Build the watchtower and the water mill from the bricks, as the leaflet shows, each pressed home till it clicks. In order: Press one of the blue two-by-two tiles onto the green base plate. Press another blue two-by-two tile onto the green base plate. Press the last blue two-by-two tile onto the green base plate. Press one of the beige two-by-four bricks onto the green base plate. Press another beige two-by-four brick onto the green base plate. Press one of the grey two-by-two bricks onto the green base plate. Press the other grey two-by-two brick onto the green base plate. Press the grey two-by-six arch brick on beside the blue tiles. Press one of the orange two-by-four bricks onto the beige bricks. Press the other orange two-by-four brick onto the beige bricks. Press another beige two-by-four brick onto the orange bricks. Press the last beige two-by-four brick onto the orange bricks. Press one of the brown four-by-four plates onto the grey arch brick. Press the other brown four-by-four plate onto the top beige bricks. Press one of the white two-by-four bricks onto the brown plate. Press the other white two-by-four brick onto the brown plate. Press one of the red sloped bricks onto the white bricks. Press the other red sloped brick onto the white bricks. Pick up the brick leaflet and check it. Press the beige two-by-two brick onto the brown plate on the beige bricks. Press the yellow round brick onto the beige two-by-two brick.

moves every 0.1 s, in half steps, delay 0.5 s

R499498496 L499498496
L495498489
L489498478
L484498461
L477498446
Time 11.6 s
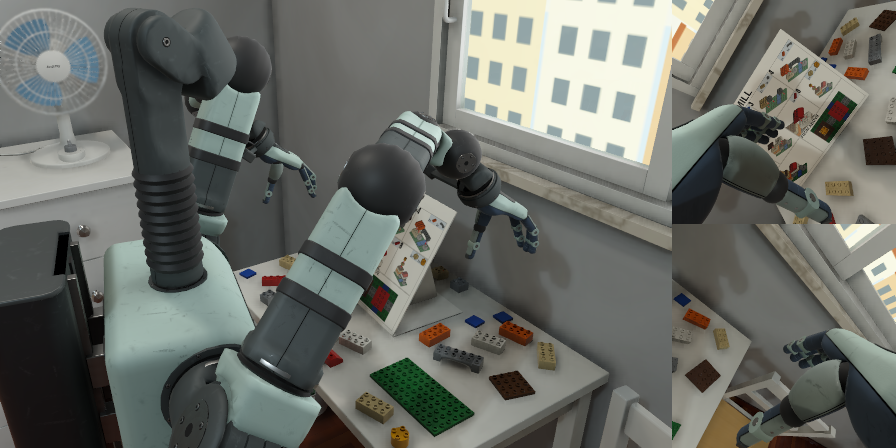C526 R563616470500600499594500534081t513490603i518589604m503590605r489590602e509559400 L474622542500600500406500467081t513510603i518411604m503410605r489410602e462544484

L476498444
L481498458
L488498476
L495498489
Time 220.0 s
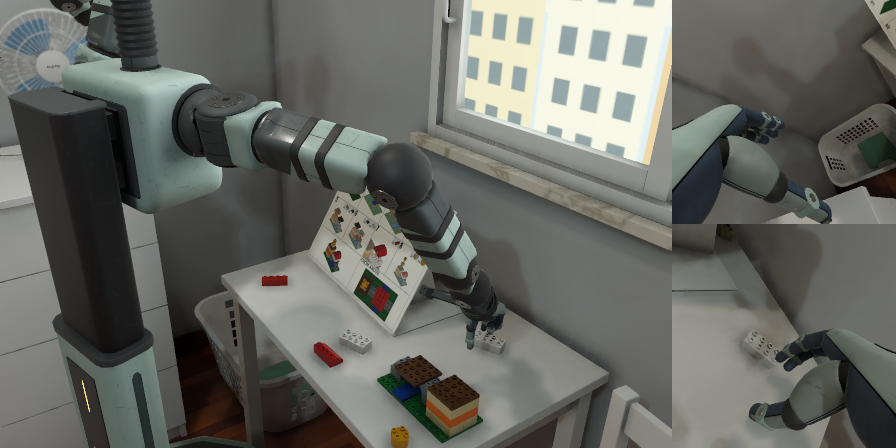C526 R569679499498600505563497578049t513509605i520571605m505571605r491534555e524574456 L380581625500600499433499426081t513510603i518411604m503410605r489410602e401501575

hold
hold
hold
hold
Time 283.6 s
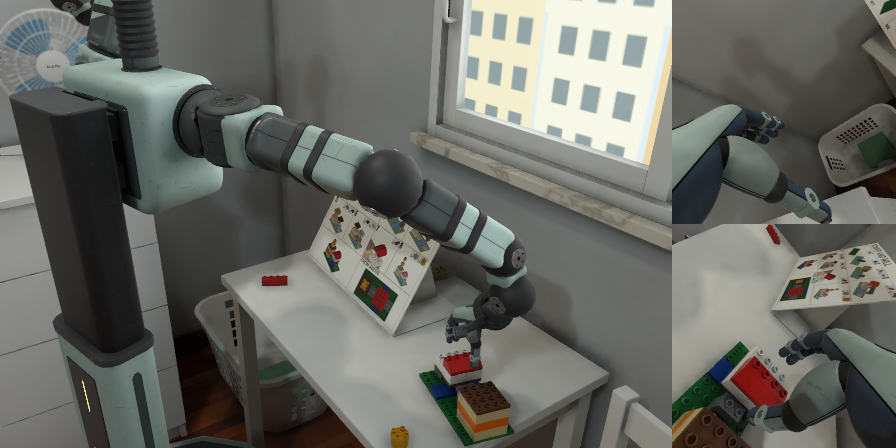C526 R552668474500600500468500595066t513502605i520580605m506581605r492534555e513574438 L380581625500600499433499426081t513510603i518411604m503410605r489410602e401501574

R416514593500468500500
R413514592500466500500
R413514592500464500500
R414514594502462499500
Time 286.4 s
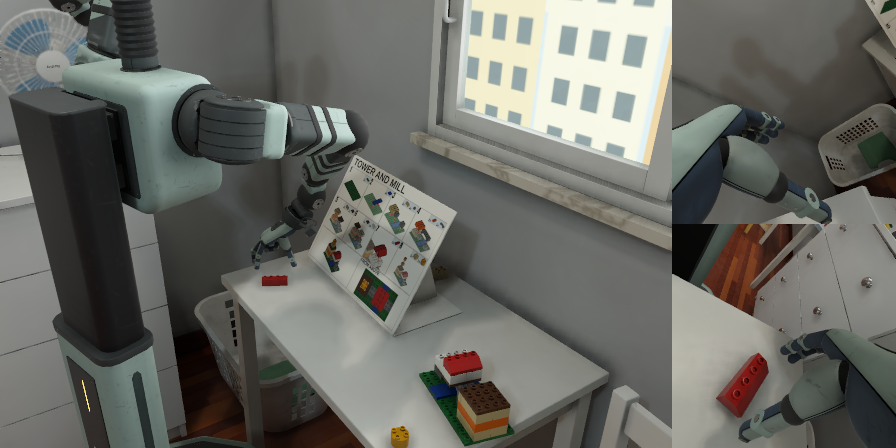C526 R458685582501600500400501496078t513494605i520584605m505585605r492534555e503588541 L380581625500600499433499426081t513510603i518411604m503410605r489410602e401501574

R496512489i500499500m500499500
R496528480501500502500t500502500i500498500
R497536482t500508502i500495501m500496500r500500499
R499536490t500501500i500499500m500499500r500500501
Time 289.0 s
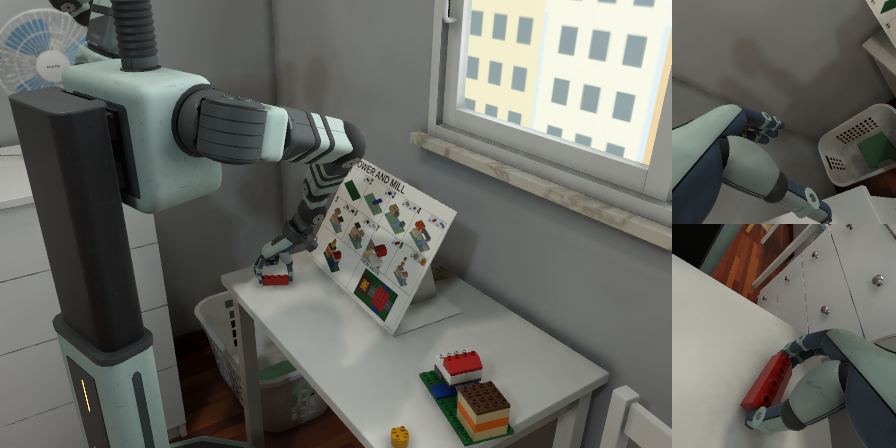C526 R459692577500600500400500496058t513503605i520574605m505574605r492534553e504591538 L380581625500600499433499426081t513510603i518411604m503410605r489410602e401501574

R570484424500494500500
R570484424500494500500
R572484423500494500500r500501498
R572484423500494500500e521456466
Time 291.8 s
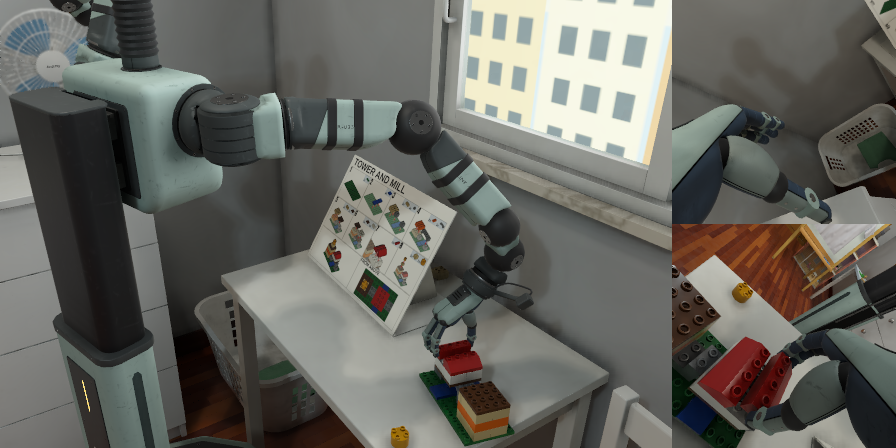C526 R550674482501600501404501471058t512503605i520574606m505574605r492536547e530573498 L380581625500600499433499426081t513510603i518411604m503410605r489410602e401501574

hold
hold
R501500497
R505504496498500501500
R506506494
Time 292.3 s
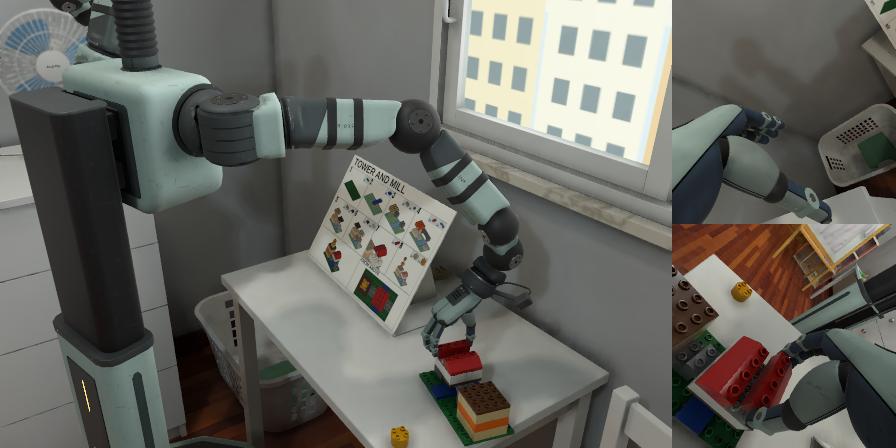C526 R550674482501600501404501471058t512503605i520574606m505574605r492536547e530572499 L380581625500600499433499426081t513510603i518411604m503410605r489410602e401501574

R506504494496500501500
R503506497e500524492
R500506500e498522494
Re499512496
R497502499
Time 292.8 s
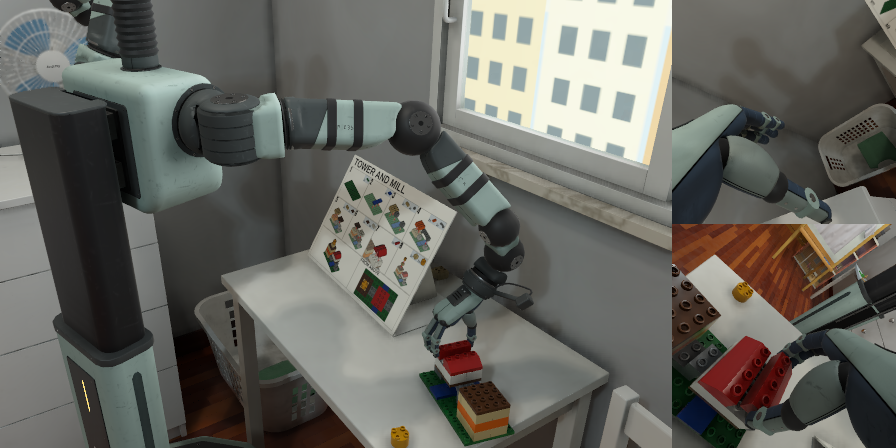C526 R551674482501600500404501471058t512503605i520574606m505574605r492536547e530574497 L380581625500600499433499426081t513510603i518411604m503410605r489410602e401501574

Rt502521499r500501500
hold
hold
hold
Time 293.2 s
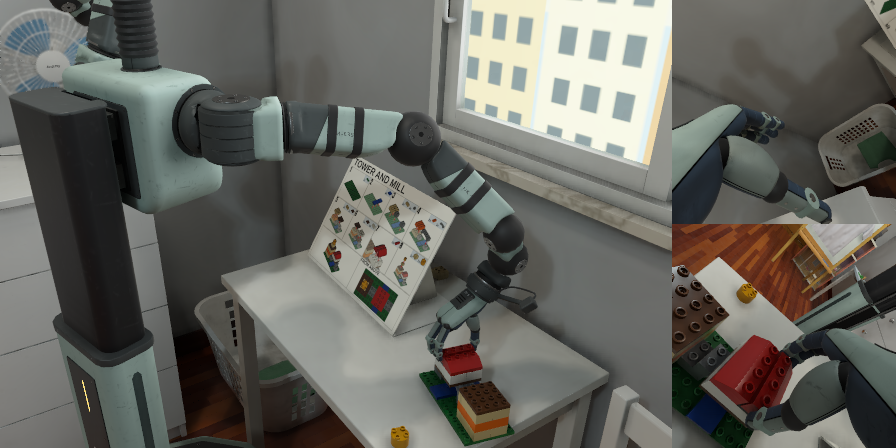C526 R552676481500600499404500471058t512503605i520574606m505574605r492536547e530577496 L380581625500600499433499426081t513510603i518411604m503410605r489410602e401501574

R497500497
hold
hold
R497500499500502500500
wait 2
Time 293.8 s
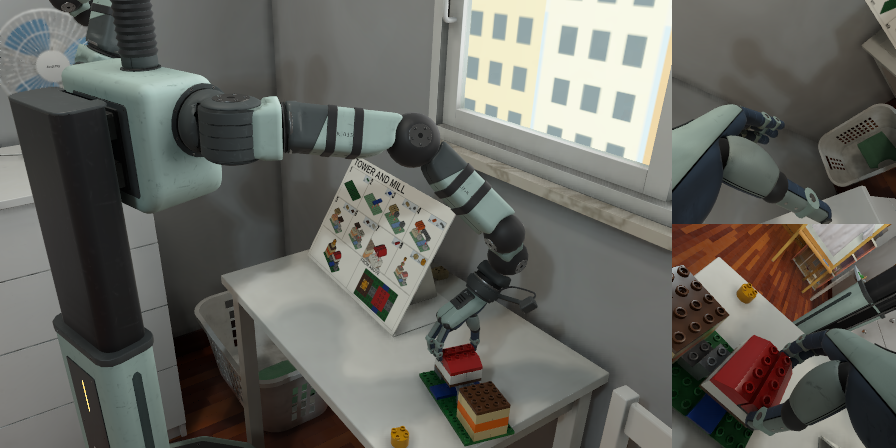C526 R552676481500600499404500471058t512503605i520574606m505574605r492536547e530578496 L380581625500600499433499426081t513510603i518411604m503410605r489410602e401501574

R497508499t503526497i499486499m500487498
R497516499t504539492i499479497m499480496
R497522499t504543490i499477497m499478496
R499528498t505544490m499478496
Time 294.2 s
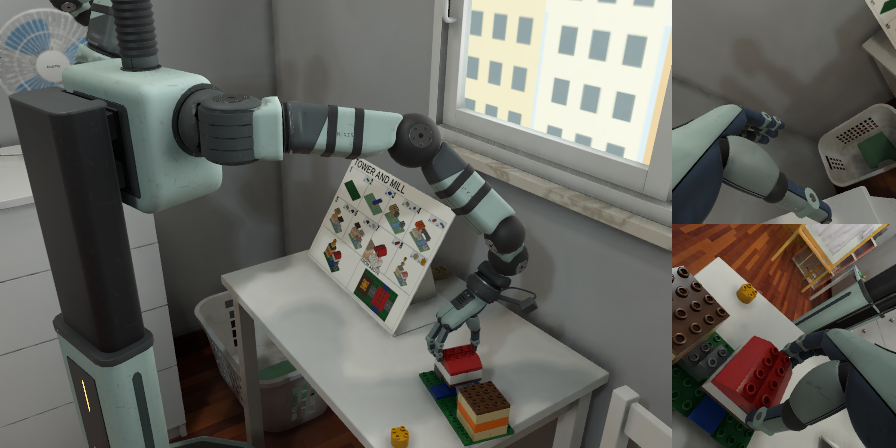C526 R552676481500600499404500472058t512503605i520573606m505574605r492536547e530578495 L380581625500600499433499426081t513510603i518411604m503410605r489410602e401501574

Rt503542491i498479497m500480496
Rt503540492i498480498m500481496
Rt503537493i498482498m500482496
Rt503535494m500483497
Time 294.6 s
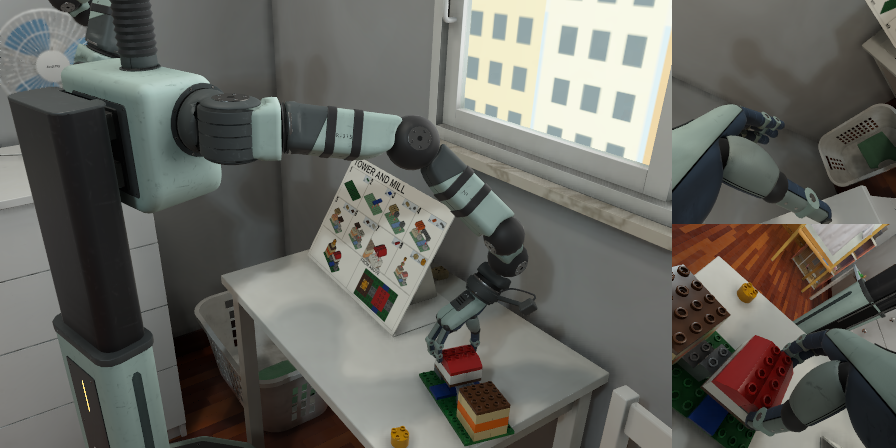C526 R552677481500600498404500472057t512503605i520572605m505573605r492536547e529579495 L379581625500600499433499426081t513510603i518411604m503410605r489410602e401501574

Rt503533495i499484498m500484497
R497506499t502531496i499485499m500485498
R497502499t502528497i499486499m500486498e500506500
R488502502502498499500t502527497m500487498e497504511
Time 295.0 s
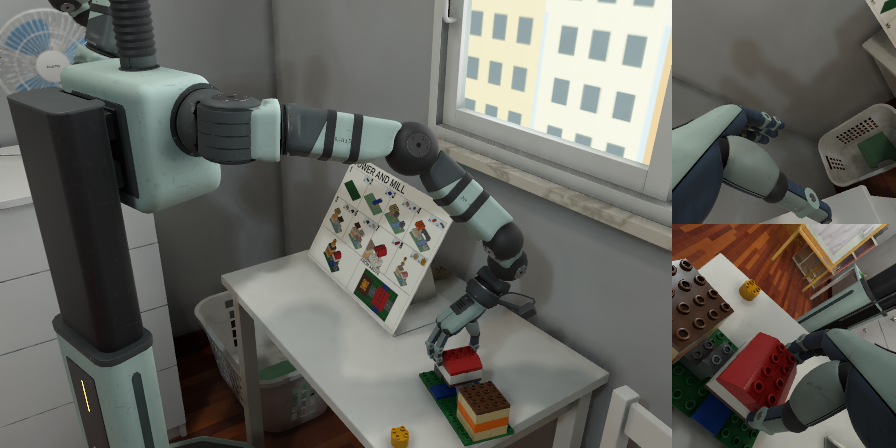C526 R552678481500600499404500472057t512503605i520573605m505573605r492536547e529581494 L379581625500600499433499426081t513510603i518411604m503410605r489410602e401501575

R475502501502494499500e496498528
R458502505500490500500
R445502506500486500500
R442502508500484500500
R442502508500484500500i499487499
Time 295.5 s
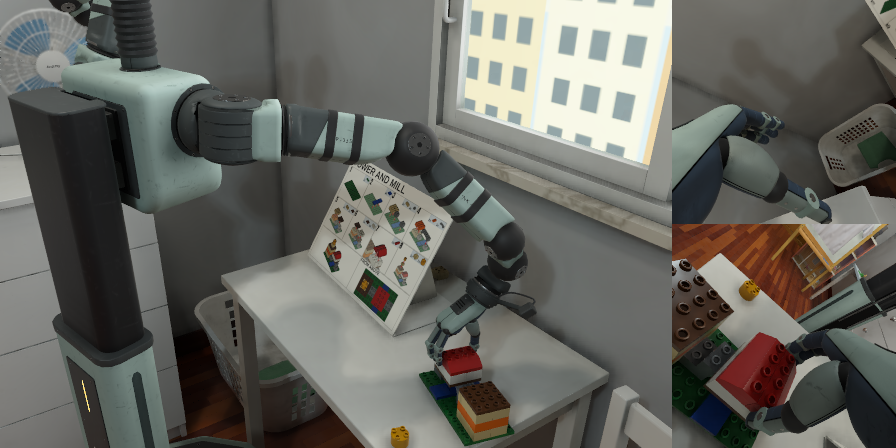C526 R552678481500600499404500471058t512502604i520573605m505573605r492536547e529581495 L380581625500600499433499426081t513510603i518411604m503410605r489410602e401501574

R442502508500482500500t501526498
R443502505500484500500i499488499m500488498
R453502504500488500500
R467502502
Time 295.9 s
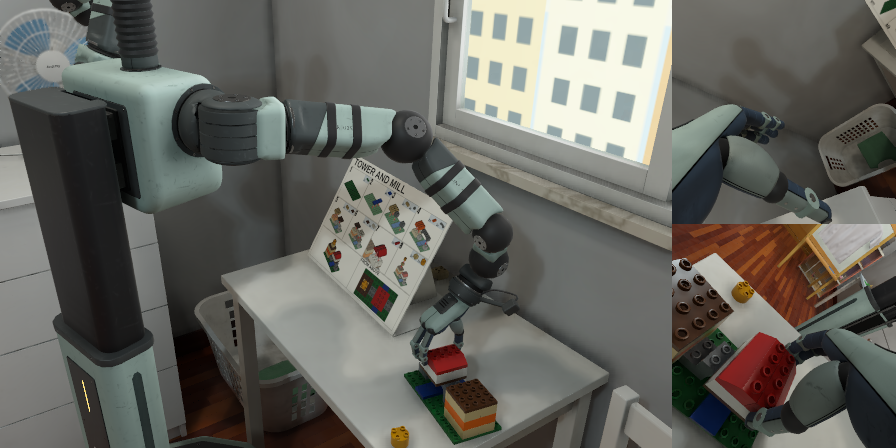C526 R542678482500600499407500462058t513502604i520572605m505573605r492536547e526579509 L380581625500600499433499426081t513510603i518411604m503410605r489410602e401501574

R482502502500496500500t501528497i499487499
Rt501529497m500487498
hold
hold
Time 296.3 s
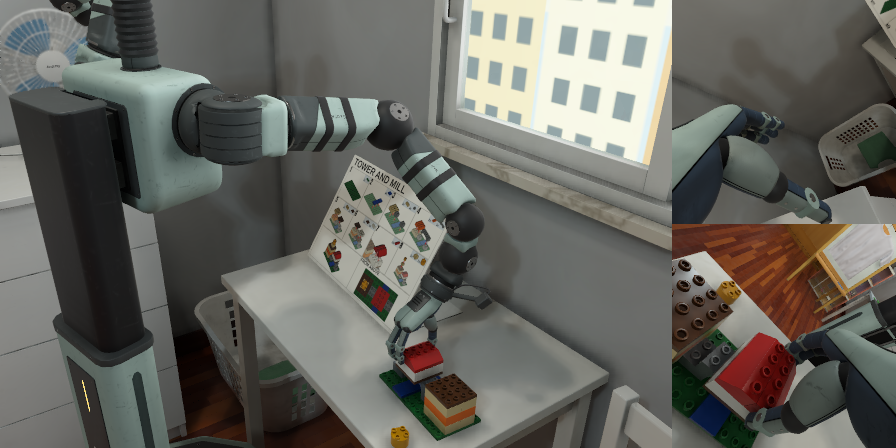C526 R531678484501600499412500452058t512502604i520572605m505573605r492536547e520579523 L380581625500600499433499426081t513510603i518411604m503410605r489410602e401501574

R499498498
hold
R497500499
hold
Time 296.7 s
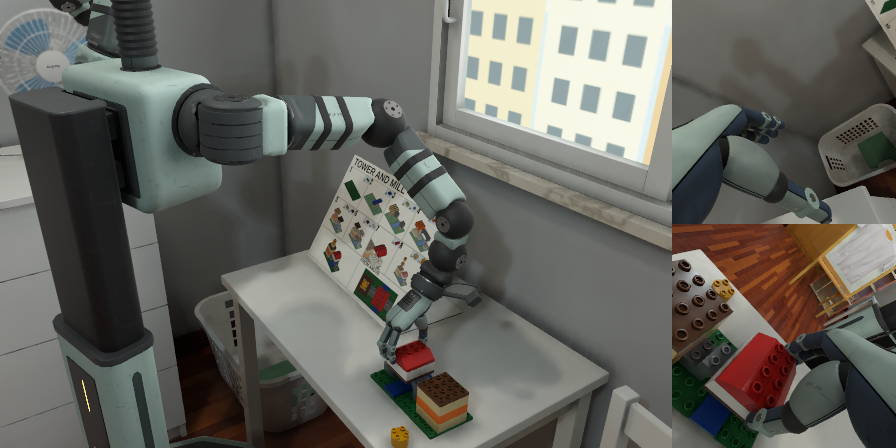C526 R529678484501600499413500451058t512502604i520572605m505572605r492536547e519579525 L380581625500600499433499426081t513510603i518411604m503410605r489410602e401501574

Rt501518500i499492500m500492499
R497502499t500503500i500499500m500499500
Rt500499500i500501500m500501500
hold
Rt500500501i500501500m500501500
Rt500500501i500501500m500501500
Rt500497500i500504500m500505500
Rt500494499i500508500m500508500r500498503
Rt501495499r500499504
Rt501498500r500499504
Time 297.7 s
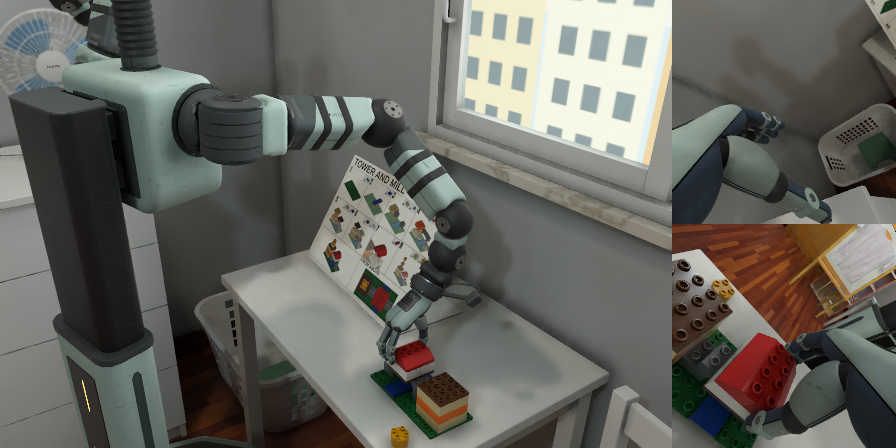C526 R529678484501600499413500451062t512499604i520574605m505574605r492536547e519579525 L380581625500600499433499426081t513510603i518411604m503410605r489410602e401501574

Rt500502500r500499505
Rr500499504
Rr500499504
R498498501t500501500
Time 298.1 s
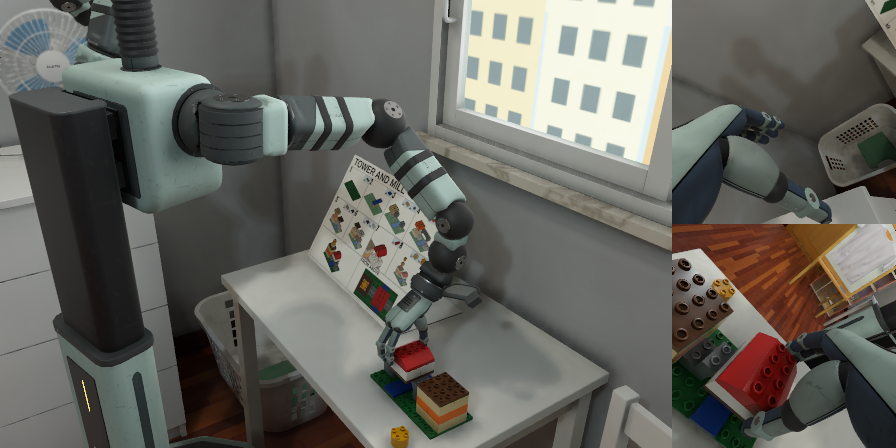C526 R529678484501600499413500451074t512495604i520581605m505581605r492535549e519579525 L380581625500600499433499426081t513510603i518411604m503410605r489410602e401501574

R498496501
hold
R497492499
R497486499
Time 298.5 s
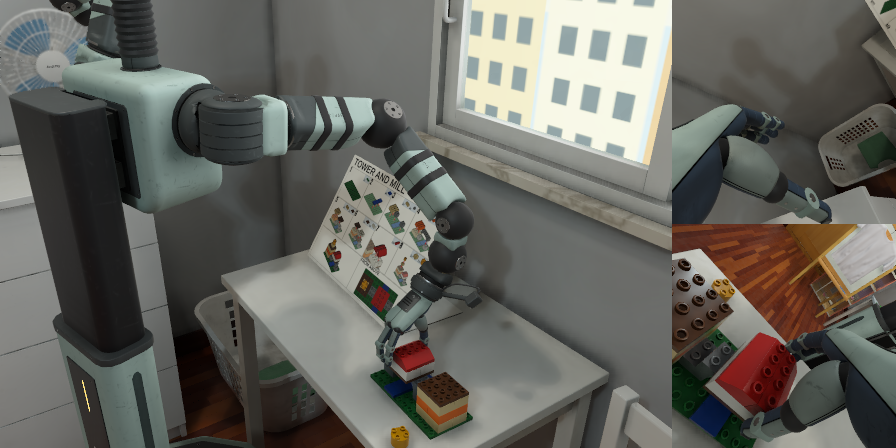C526 R529678484501600499413500451073t512496604i520582605m505582605r492534554e519579525 L380581625500600499433499426081t513510603i518411604m503410605r489410602e401501574

R497470499
R497440499
R497428499
R497456499
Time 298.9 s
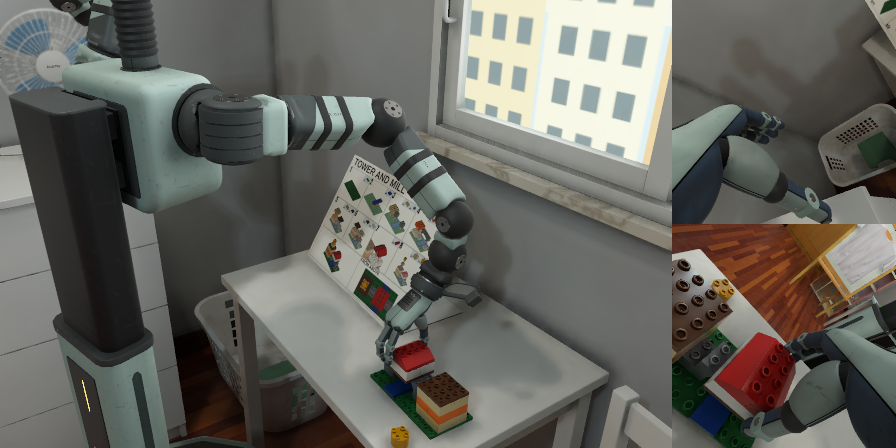C526 R529678484501600499413500451073t512497604i520582605m505582605r492534555e518578526 L380581625500600499433499426081t513510603i518411604m503410605r489410602e401501574

hold
hold
R500500500
hold
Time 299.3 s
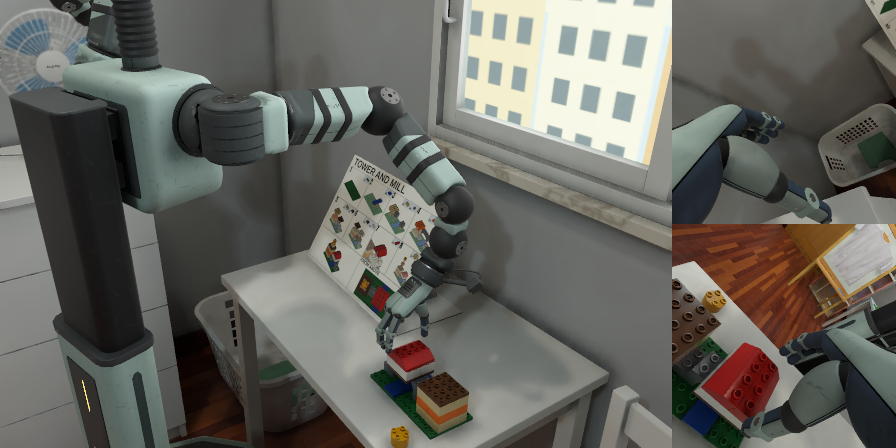C526 R529667484501600499413500451073t512497604i520582605m505582605r492534555e517571529 L380581625500600499433499426081t513510603i518411604m503410605r489410602e401501574

B500498501
B500490505
B499477511
B498463517
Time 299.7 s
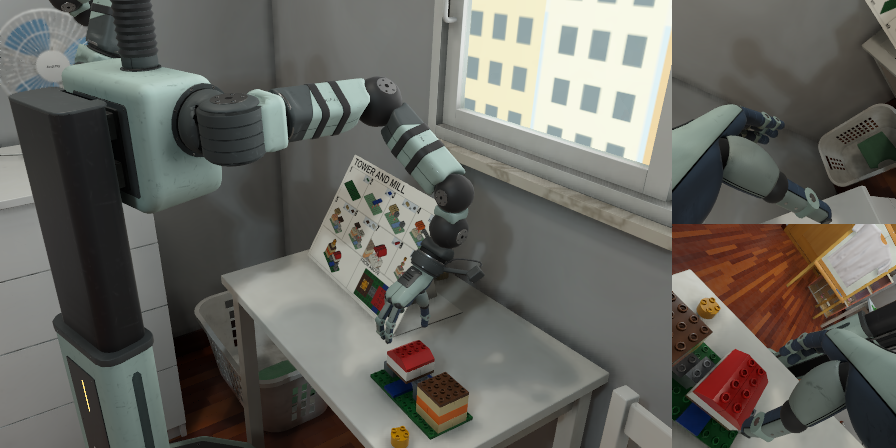C526 R529666484501600499413500451073t512497604i520582605m505582605r492534555e517570529 L380581625500600499433499426081t513510603i518411604m503410605r489410602e401501574

B498453521
B499447524
B499444526
B499446526
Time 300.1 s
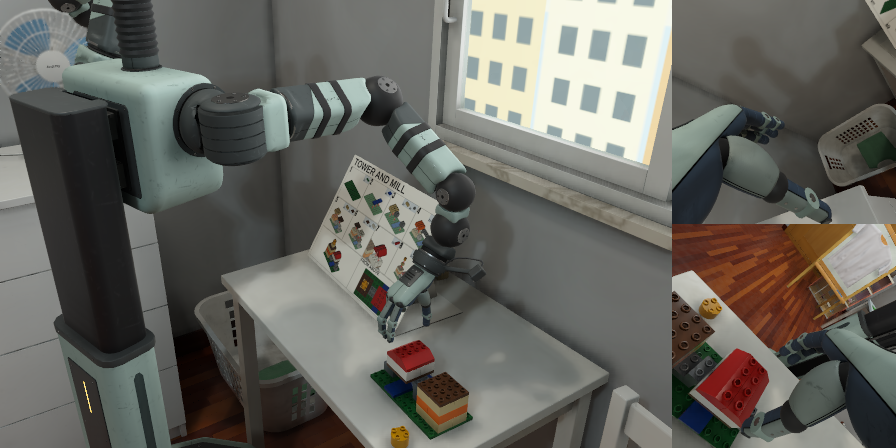C526 R532665484501600498414500449073t512497604i520582605m505582605r492534555e520570528 L380582623500600499434499425081t513510603i518411604m503410605r489410602e403501571

B499450524
B499459519
B499470514
B499484508
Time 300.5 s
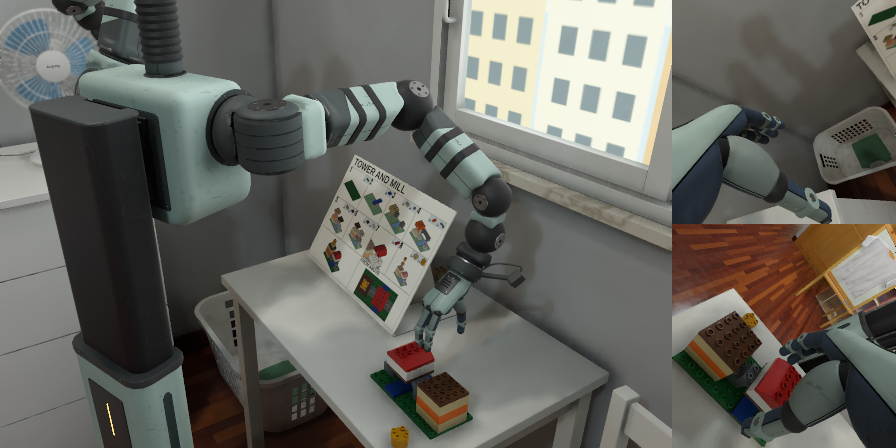C526 R551666477500600499417500444073t512497604i520582605m505582605r492534555e534570521 L390580603500600500440499420081t513510603i518411604m503410605r489410602e415501556

hold
hold
hold
hold
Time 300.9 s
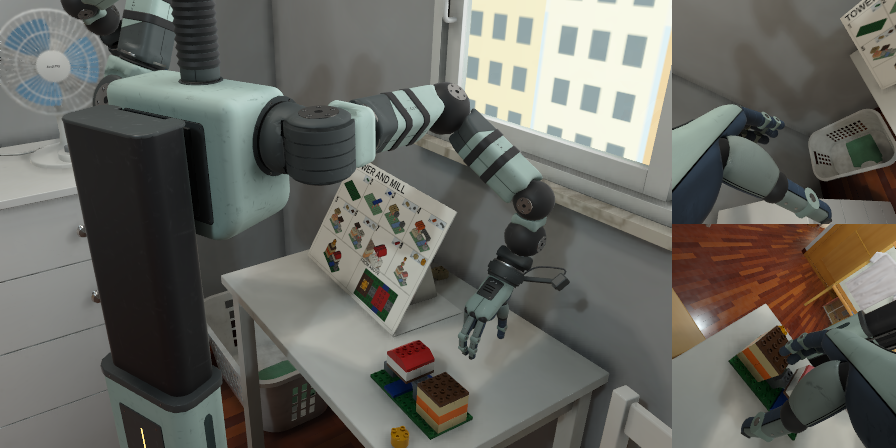C526 R566666473500600499421500439073t512497604i520582605m505582605r492534555e547570516 L398581590499600499445499417081t513510603i518411604m503410605r489410602e425501544

hold
hold
hold
hold
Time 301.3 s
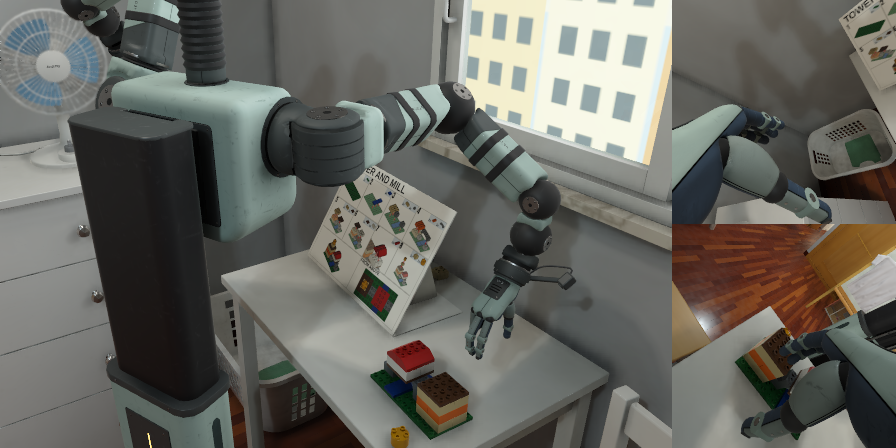C526 R566665474501600499421500438073t512497604i520582605m505582605r492534555e547569516 L397581590500600499445499417081t513510603i518411604m503410605r489410602e425501543

hold
hold
Lr500506501
Li501500500m501500500r500528499
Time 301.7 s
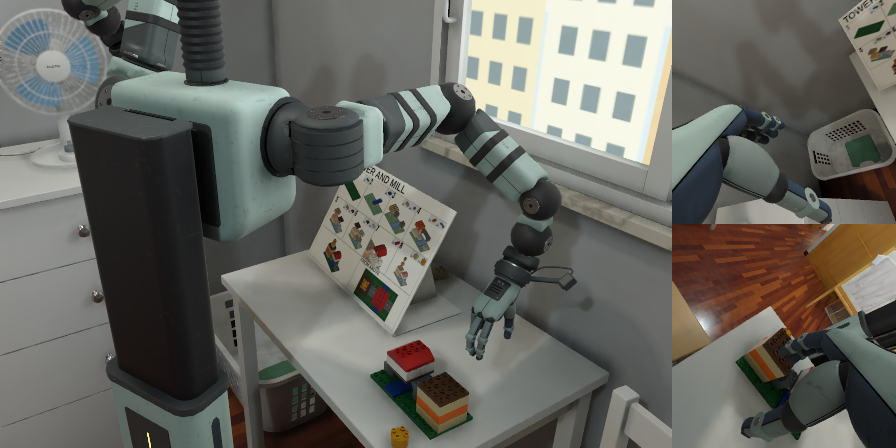C526 R567666473501600499421500438073t512497604i520582605m505582605r492534555e547570516 L398581589500600499445499417081t513510603i518411604m503410605r489410602e426501543

Li502500500r501552479
Lm502500500r502549457
Lr501530458
Lr500506474
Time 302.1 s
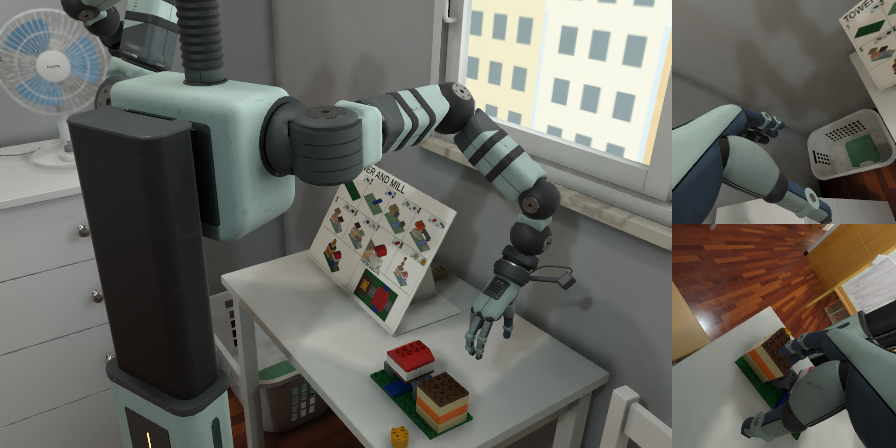C526 R566665473501600499421500438073t512497604i520582605m505582605r492534555e547570516 L398581590500600499445499417081t513510603i518411604m503410605r489411602e426501543

Lr501499490
Lr500500496
L506500506500502500500t500497501i500506501m500503500r500500497
L523500528499504503500t500494501i500509501m500507500
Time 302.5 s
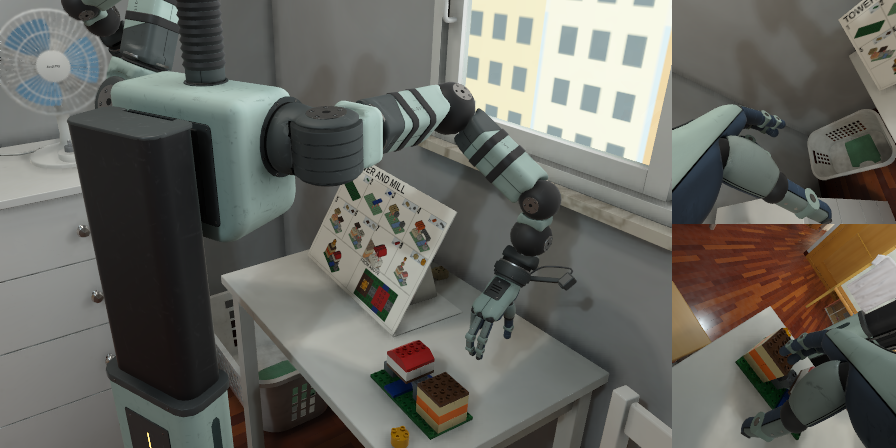C526 R566665473501600499421500438073t512497604i520582605m505582605r492534555e547570516 L398581590500600499445499417081t513510603i520411604m505410605r491467567e426501543

L541500552497508505500t500491501i500512501m500510500e526514515
L561502575496514508500t500489501i500511500m500511500e526516517
L574502590496520508500t500489500i500511500m500511500e525520528
L578502595494522508500t500489500i500504500m500511500e513518534
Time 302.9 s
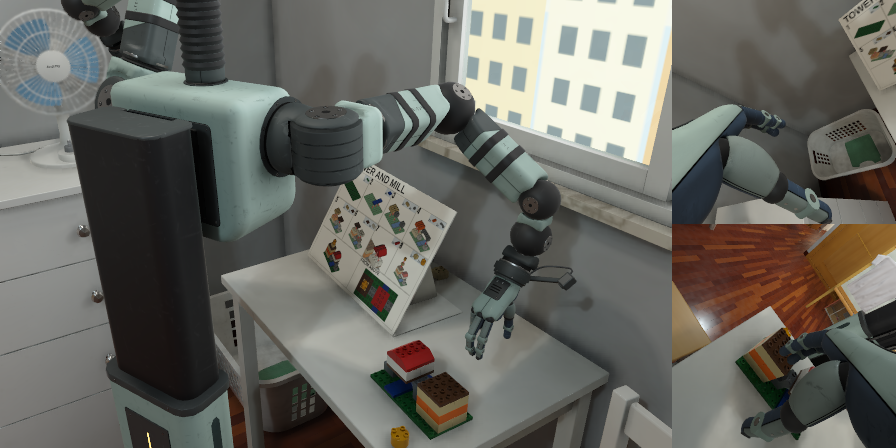C526 R566665473501600499421500438073t512497604i520582605m505582605r492534555e547570516 L398581590500600499444499417081t513510603i520412605m505411605r491466557e426501543

L584504593492524509500t500495500i500504500m500505500e510522539
L591508583493526511500t500496500m500505500
L602516558493526511500t500498500i500501500m500501500
L612528522492526509500t500486499i500506500m500507499r500500498
